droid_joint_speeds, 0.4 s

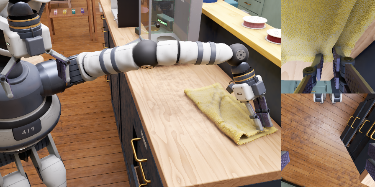R joints 165 8 92 76 -38 -109 78, 281 5 1127, 0 0 -100, 0 100 0, 120. L joints 138 20 -60 41 69 -65 -66, 583 562 929, 53 7 -85, 8 99 13, 16. Torso joints 384. Camera 885 -177 1469, -66 54 -52, 63 77 0

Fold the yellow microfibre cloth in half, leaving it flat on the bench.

[0.00, 0.00, 0.00, 0.00, 0.00, 0.00, 0.00, 0.00, 0.00, 0.00, 0.00, -0.01, 0.00, 0.00, 0.00, 0.93, 0.000]
